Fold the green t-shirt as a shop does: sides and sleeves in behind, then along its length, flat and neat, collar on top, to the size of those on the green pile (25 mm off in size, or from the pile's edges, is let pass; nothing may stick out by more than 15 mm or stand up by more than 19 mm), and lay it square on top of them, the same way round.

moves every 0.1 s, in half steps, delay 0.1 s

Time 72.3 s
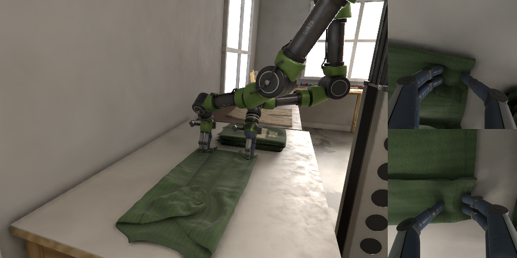C516 R563602517500600500535500594033t500475646i512525646m488525646e653527532 L517602535500600501535500594033t500525645i512475646m488475647e567516461

Rt500505500i500496500m500496500 Lt500495500m500505500
Rt500505500i500496501m500496501 Lt500495500i500505500m500505500
Rt500505500i500496501m500496501 Lt500495500i500505500m500505500
Rt500505500i500496500m500496500 Lt500495500m500505500
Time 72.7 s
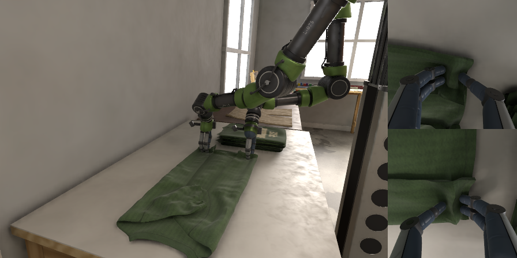C516 R563602517500600500535500594024t500480646i512521646m488521646e653527532 L517602535500600501535499594023t500519645i512479646m488480647e567516461

Rt500505500i500495500m500495500 Lt500495500i500505500m500505500
Rt500506500i500495500m500495500 Lt500495500i500505500m500505500
Rt500506500i500495500m500495500 Lt500495500i500505500m500505500
Rt500506500i500495500m500495500 L502506496t500495500i500505500m500506500
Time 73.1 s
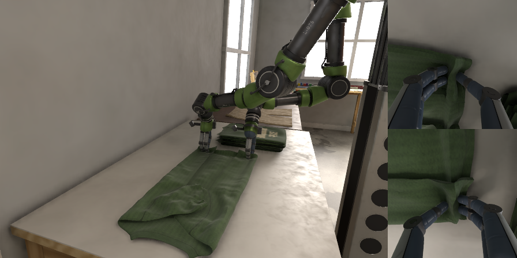C516 R563602517500600500535500594016t500484646i512518647m488517647e653527532 L517602535500600501535499594014t500515646i512484647m488484647e567516461

Rt500501499i500495500m500495500 Lt500495500i500505500m500506500
Ri500494500m500495500 Lt500500499i500506500m500506500
Ri500494500m500494500 Li500506499m500507499
Ri500494500m500494500 Lt500500499i500507499m500508499
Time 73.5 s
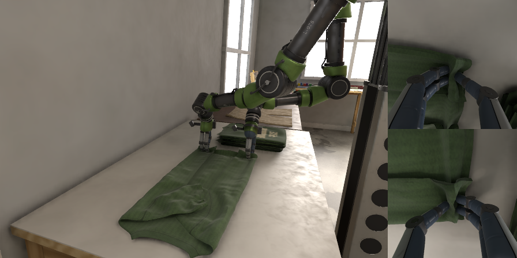C516 R563602517500600500535500594011t500486646i512514647m488513647e653527532 L517602535500600501535499594009t500513646i512486647m488487648e567516461

Rt500501500i500494500m500494500 Li500507499
Rt500501500i500493499m500494499 Lt500499500m500502499
Rt500501500i500493499m500493499 Li500502499m500503499
Ri500499499m500493499 Lt500486495i500511495m500512495
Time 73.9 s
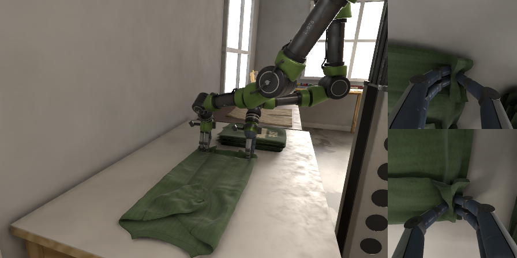C516 R563602517500600500535500594008t500484646i512509647m488509647e653527532 L516602535500600500535500594007t500515646i512490648m488491648e567516461

Rm500496499 Lt500475486i500521489m500522489
Rt500514494i500489495m500490495 Lt500468480i500527485m500527485
Rt500526486i500479490m500481489
Rt500534479i500472485m500474484
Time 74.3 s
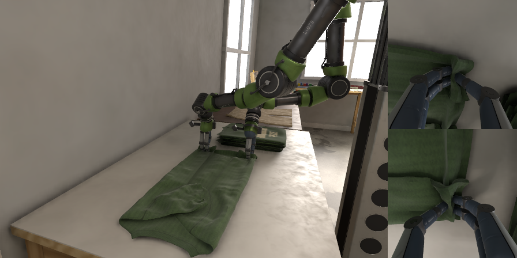C516 R563602517500600500535500594006t500484646i512508646m488506647e653527532 L516602535500600500535500594002t500511644i512491646m488493646e567516461

Ri500475486m500475485
Rm500476486
Rt500532481
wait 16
R503500501 L503500498
R503494501498500501500 L503494498
R504488502 L504486500
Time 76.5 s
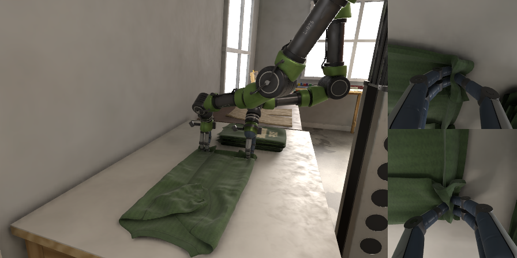C516 R563602517500600500535500594002t500486645i512505646m488505646e653527532 L517602535500600500535500594001t500511644i512491646m488493646e567517461

R506480501 L503480501
R506472501498500501500 L503472501
R504468502 L503468501
R502464503498502501500 L504462502
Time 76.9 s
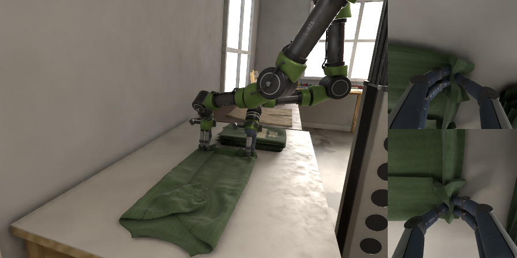C516 R564599517500600499535501594001t500487645i512505646m488505646e655527532 L517599535500600500535500594001t500510644i512491646m488493646e568517460

R503460505496500500500 L502458503
R504454507496500500500 L503454505498500501500
R504452507494500502500 L503452505
R505450508494500502500 L504450507497500502500
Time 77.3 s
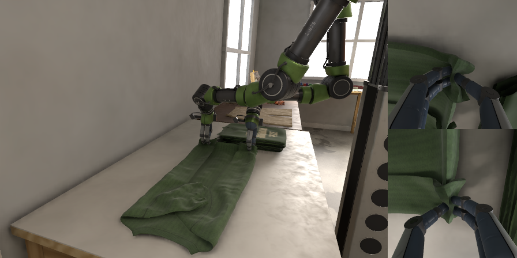C516 R564592518499600497535503594001t500487645i512505646m488505646e656526531 L517592536500600500535500594001t500510644i512491646m488493646e570518459

R505450508492500503500 L504450507496500500500
R507450510492500503500 L505452508496500500500
R507452510492500503500 L505454508496500500500
R505452511492500503500 L507454510495500503500
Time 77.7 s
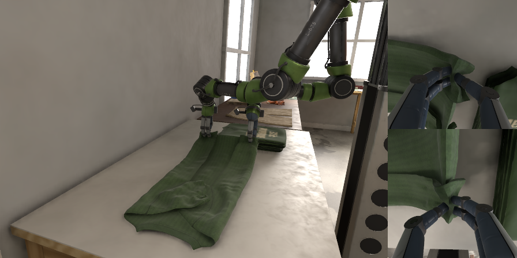C516 R565583520497600492535508593001t500487645i512505646m488505646e658526530 L518584537499600498535502594001t500510643i512491646m488493646e571518459

R505454511492500503500 L505452511495500503500
R507454510491500504500 L505452511494500502500
R507454510492500503500 L505454511494500502500
R507452510492500503500 L507454510
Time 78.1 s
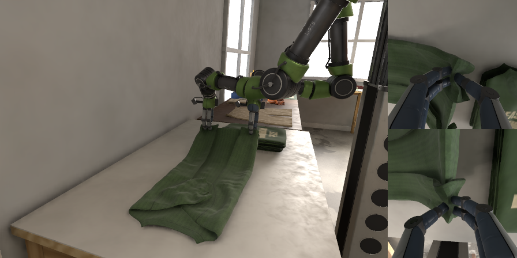C516 R565575522496599487535514593001t500486645i512505646m488505646e659526528 L518576539498600494535506593001t500510643i512491646m488493646e571518461

R505452511492500503500 L507454510497500502500
R505452511491500504500 L507452510496500500500
R505452511491500504500 L507452510496500500500
R507452510491500504500 L507450510496500500500
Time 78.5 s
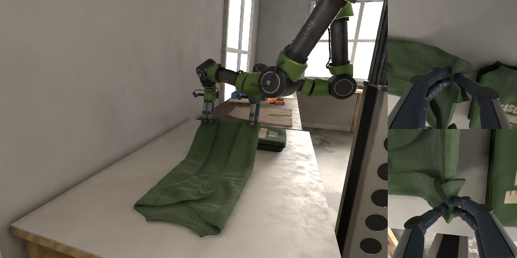C516 R566567524493598482535519592001t500486645i512505646m488505646e658526526 L519568541497600492535509593001t500510643i512491646m488493646e570517463

R507452510492500503500 L505452508497500502500
R507454510492500503500 L507450510497500502500
R505452508492500503500 L505450508497500502500
R504452507491500504500 L505450508496500500500
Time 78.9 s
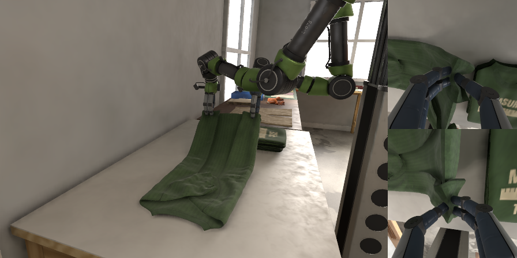C516 R567558526492597477534525591001t500486645i512505645m488505646e657526525 L520559543496599489535511593001t500510643i512491646m488493646e569515466

R503452505492500503500 L504450507497500502500
R503454505492500503500 L503452505
R504458502 L502454503
R504462502497500502500 L503458501
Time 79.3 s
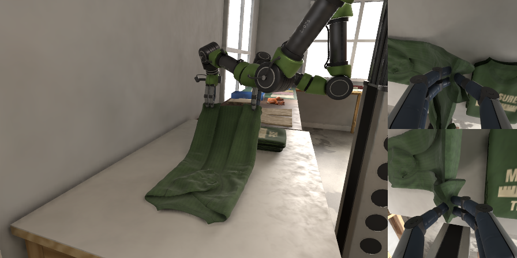C516 R567550528490595472533530589001t500486645i512505645m488505645e655526525 L520550545495599487535514593001t500510643i512491646m488493646e568513469

R503466501497500502500 L503464501
R503470501496500500500 L503468501
R503474501496500500500 L503472501
R502478499 L502476499
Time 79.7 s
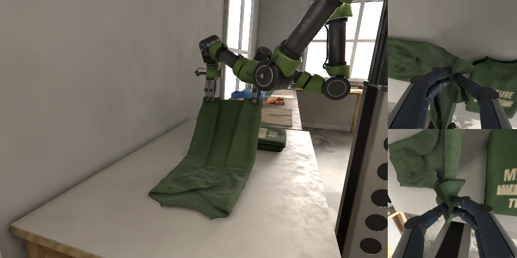C516 R568544528489595469533533588001t500486645i512505645m488505645e653527525 L521544546495599487535514593001t500510643i512491646m488493646e567512471

R502482499498500501500 L502482499
L502488499
hold
hold
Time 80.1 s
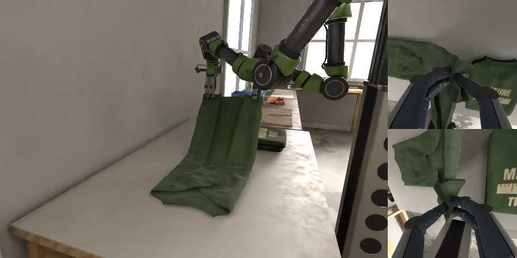C516 R568540528488594468533534588001t500486645i512505645m488505645e651527525 L521541546495599487535514593001t500510643i512491646m488493646e567511471

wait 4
L502500496
hold
hold
L501498497
hold
hold
B500503500
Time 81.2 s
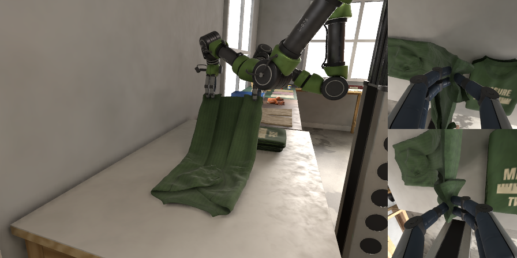C516 R568540528488594468533534588001t500486645i512505645m488505645e651527525 L521540546495599487535514593001t500510643i512491646m488493646e567511471

B500512500
B500526500
B500539500
B500550500
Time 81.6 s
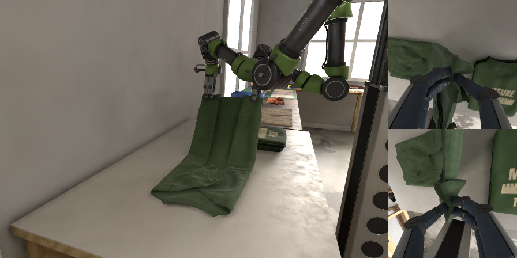C516 R566541523488594467533535588001t500486645i512505645m488505645e649527521 L519541540495599486535515593001t500510643i512491646m488493646e565511466

B500557500
B500561500
B500562500
B500559500
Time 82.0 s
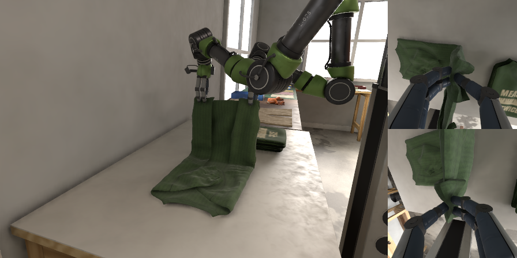C516 R556540497489594468533534588001t500486645i512505645m488505645e641527498 L509540514495599487535513593001t500510643i512491646m488493646e556512444

B500553500
B500545500
B500535500
B500522500
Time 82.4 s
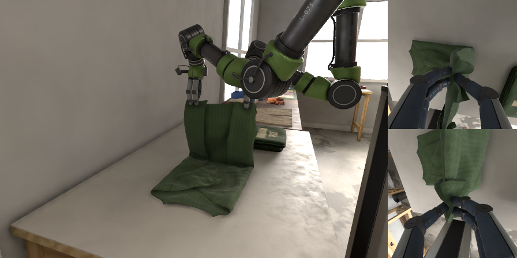C516 R548540476489594468533534588001t500486645i512505645m488505645e633527476 L501540494495599488535513593001t500510643i512491646m488493646e548511422

R504500507498500501500 B500509500
R505500508
hold
hold
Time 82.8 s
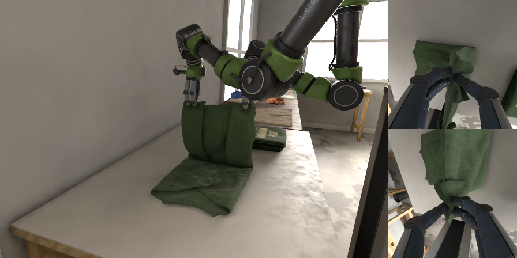C516 R547540474488594468533534588001t500486645i512505645m488505645e630527470 L500540491495599487535514593001t500510643i512491646m488493646e546511417

hold
hold
B500500500
hold
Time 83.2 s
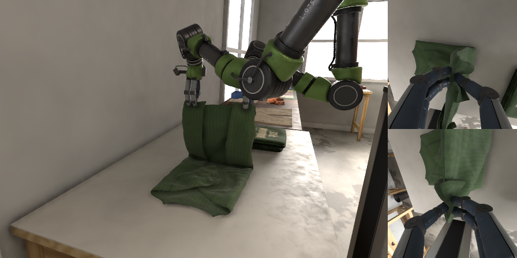C516 R547540474488594468533534588001t500486645i512505645m488505645e631527471 L500540491495599487535514593001t500510643i512491646m488493646e546511417

hold
hold
hold
hold
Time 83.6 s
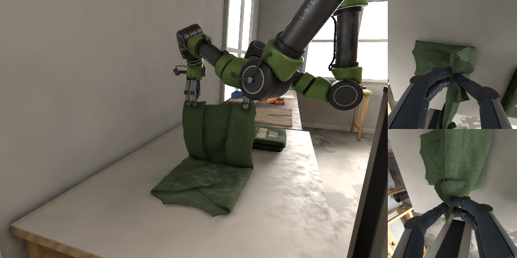C516 R547540474488594468533534588001t500486645i512505645m488505645e631527471 L500541491495599487535514593001t500510643i512491646m488493646e546511417

hold
hold
hold
hold
hold
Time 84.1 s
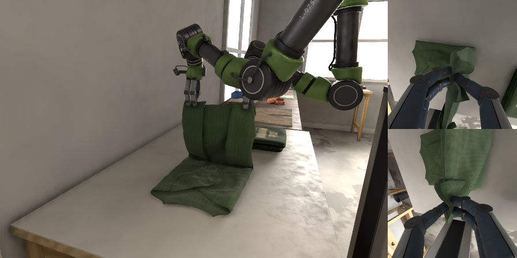C516 R547540474488594468533534588001t500486645i512505645m488505645e631527471 L500540491495599487535514593001t500510643i512491646m488493646e546511417

R500502496502500499500 L501500494502500499500
R499504491 L499504491
R497506488504500500500 L497508488504500500500
R496508483506500498500 L496510486506500498500
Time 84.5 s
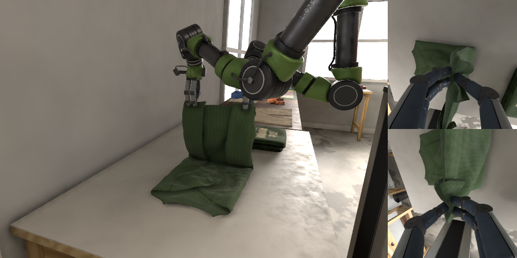C516 R547541474489594468533534588001t500486645i512505645m488505645e631527471 L500541491495599488535513593001t500510643i512491646m488493646e546512416

R495512482508500497500 L495512482508500497500
R494516480509500496500 L494516480508500497500
R492518477511500498500 L492520477509500496500
R490520473512500497500 L491522475511500495500
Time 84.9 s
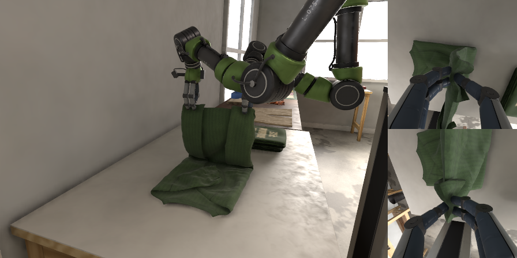C516 R546543471490596473534529590001t500486645i512505645m488505645e632527472 L499543488497600492535509593001t500510643i512491646m488493646e547514413

R489524469514500496500 L490524470511500495500
R488526467514500496500 L489528469514500496500
R487528465516500495500 L488530467514500496500
R486530464516500495500 L487532465516500495500
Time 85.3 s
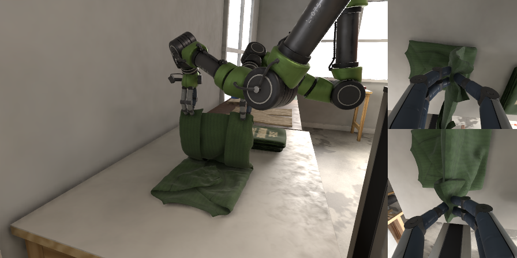C516 R544548466493598480534521592001t500486645i512505645m488505646e633527474 L497548484499600499535502594001t500510643i512491646m488493646e547516408

R487532461516500495500 L486534464516500495500
R485534462516500495500 L486534464514500496500
R485534462516500495500 L486536464514500496500
R485534462516500495500 L484534465514500496500
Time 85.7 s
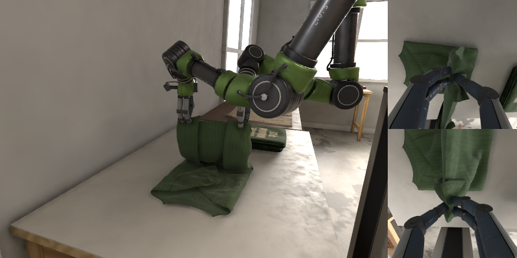C516 R541553460497599490535510593001t500487645i512505646m488505646e631527477 L495554478503600508535492593001t500510643i512491646m488493646e549519401

R485534462514500496500 L486536464513500494500
R485536462514500496500 L485534467514500496500
R486536464514500496500 L484536465514500496500
R485536462514500496500 L486536464514500496500
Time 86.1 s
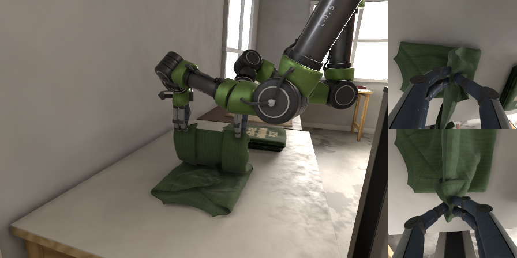C516 R538560454500600500535500594001t500487644i512505646m488505646e627527479 L492560472506599516535483592001t500510643i512491646m488493646e550521396

R485536462514500496500 L486536464513500494500
R485536462514500496500 L487536465513500494500
R486536464514500496500 L485538467514500496500
R486536464514500496500 L485538467514500496500
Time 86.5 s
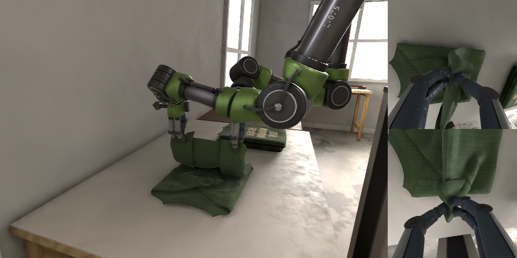C516 R535567448503600509535491593001t500487644i512505646m488505646e622528479 L489567466509597524534474590001t500510643i512491646m488493646e551522391

R486536464513500494500 L485538467514500496500
R486538464513500494500 L487536465511500495500
R484538465514500496500t500531481 L487538465511500495500
R485538467514500496500 L487538465512500497500
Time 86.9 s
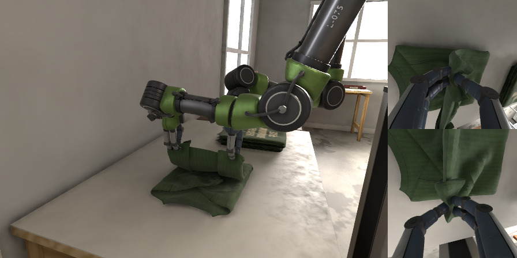C516 R533573441507598517534481592001t500487644i512505646m488505646e615528477 L486574461512594532533466588001t500510643i512491646m488493646e551523388

R487538465514500496500 L485538467514500496500
R487538465514500496500 L485538467514500496500
R487538465512500497500 L487536468511500495500
R487536468511500495500 L488534470509500496500
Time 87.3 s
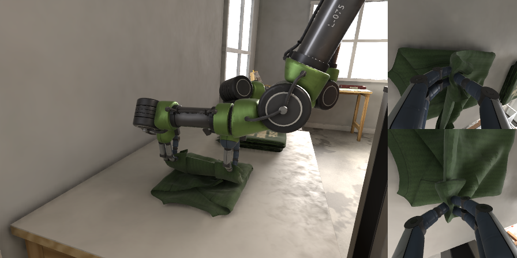C516 R530581436510596526534472590001t500487644i512506646m488505646e608527473 L483581455514591539532458585001t500510643i512492646m488493646e549523386

R488532470509500496500 L490532473509500496500
R489530472509500496500 L491530475509500496500
R492528477508500497500 L492526477508500497500
R493524478506500498500 L492522481508500497500
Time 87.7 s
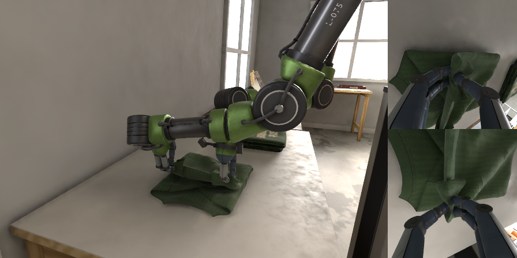C516 R527587430513594533533465588001t500487644i512506646m488505646e602526469 L481587450517588545531452582001t500510643i512492646m488493646e545521385

R494520483506500498500 L495520484506500498500
R495518484 L496518486504500500500
R497514488504500500500 L497514488504500500500
R498510489 L499510491
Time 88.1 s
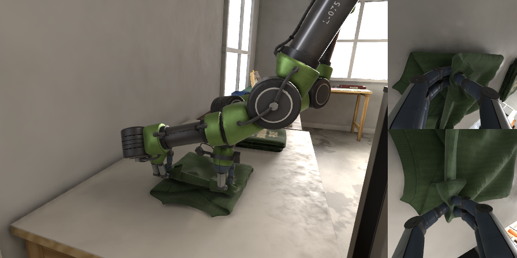C516 R526591427514592537532461586001t500487644i512506646m488505646e598525466 L480591447518586549530448580000t500510643i512492646m488493646e542520384

hold
hold
R501500502500500500500
hold
hold
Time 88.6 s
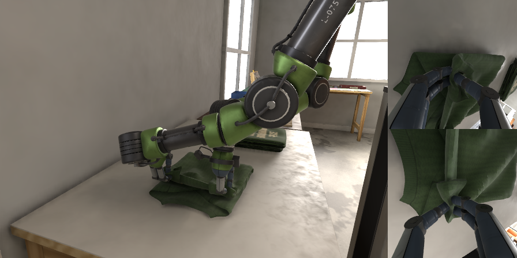C516 R525593425514592538532460586001t500487644i512506646m488505646e596525465 L479593446518585550530447579000t500510643i512492646m488493646e541520384

hold
hold
L501498502
L502498503
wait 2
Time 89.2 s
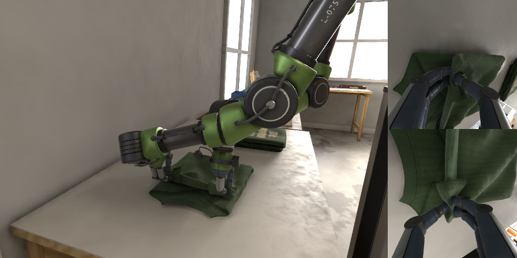C516 R525593426514591538532460586001t500487644i512506646m488505646e596525465 L479593446518585550530447579000t500510643i512492646m488493646e540520384

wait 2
R503500501 L502500499
L501500497
R504502502 L501502494
R503504505 L500502493
R503504505 L500504493
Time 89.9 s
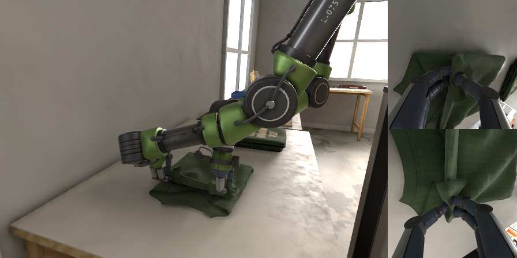C516 R525593426514591538532460586001t500487644i512506646m488505646e596525465 L479593445518585550530447579000t500510643i512492646m488493646e540519384

R502504503 L498502494
R502504503 L500502496
L500502496
hold
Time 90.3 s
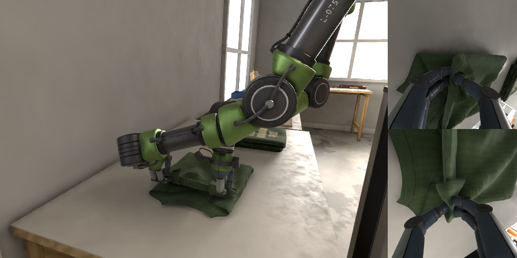C516 R525594426514591538532460586001t500487644i512506646m488505646e596525465 L479594444518585550530447579000t500510643i512492646m488493646e539519384

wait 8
Rt500530482 L502498499t500473483
R502498499498500501500t500520489i500486492m500486492 L502496499498500501500t500482490i500515492m500515492
R501498497497500502500t500500498i500507499m500507499 L501496497494500502500t500503499i500495498m500494498
R500498496494500502500t500484501i500521500m500522500 L500496496492500503500t500518502i500481500m500479500
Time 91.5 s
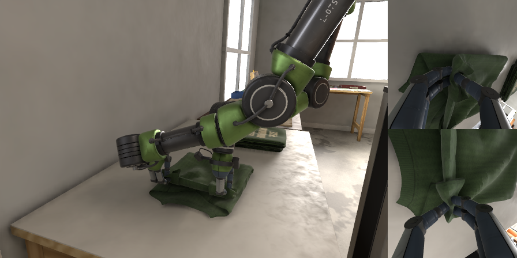C516 R525594426514592538532460586001t500487644i512506646m488506646e597525465 L478594444518585550530447579001t500510643i512492646m488493646e539519384

R500496496494500502500t500481502i500523501m500524501 L498496494491500504500t500521502i500478500m500477500
R500496496492500503500t500482502i500520501m500520501 L498496494491500504500t500520502i500481501m500481501
R501496494t500493501i500509500m500509500 L501496494491500504500t500508501i500492501m500492501
R501498494493500504500i500502500m500502500 L501496494491500504500t500501500m500498500
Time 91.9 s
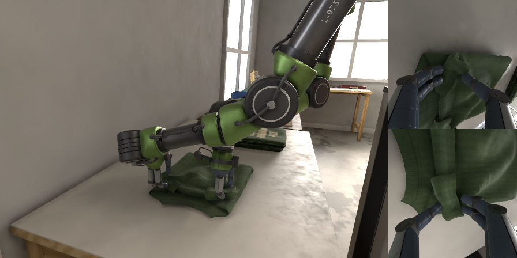C516 R525594425513593534533463587039t500471645i512527647m488527647e597525465 L478594442517588545531452582039t500529645i512472646m488472646e541520384

R498496494492500503500t500501500 L501496494491500504500i500501500
R498496494492500503500 L498494494491500504500t500499500m500501500
R498496494492500503500 L498494494491500504500
R498496494493500504500 L498496494491500504500
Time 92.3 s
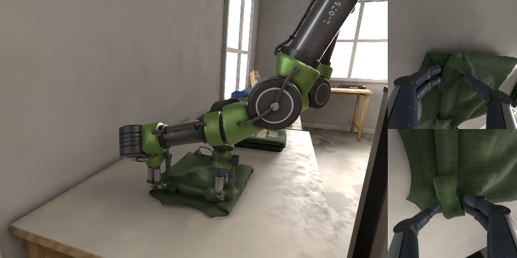C516 R524593424512595530533468589043t500469645i512529646m488530647e598525466 L477593441515591540532458585043t500530645i512470647m488470646e542520384

R498496494492500503500 L501496494491500504500
R498496494494500502500 L500496496491500504500
R500498496494500502500 L501496494491500504500
R500498496495500503500 L500496496491500504500
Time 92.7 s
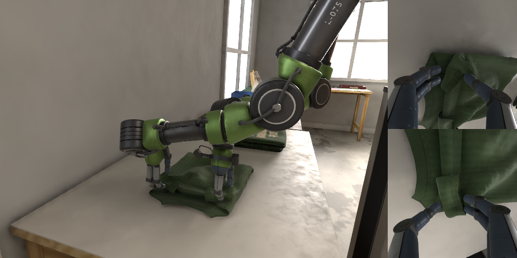C516 R524593423510596526533472590043t500470645i512529646m488530647e599525467 L477593440513593534533463587043t500531645i512471646m488471647e544521384

R501498494495500503500 L501496494492500503500
L501496497495500503500
R502498499
R502498499498500501500 L502498499498500501500
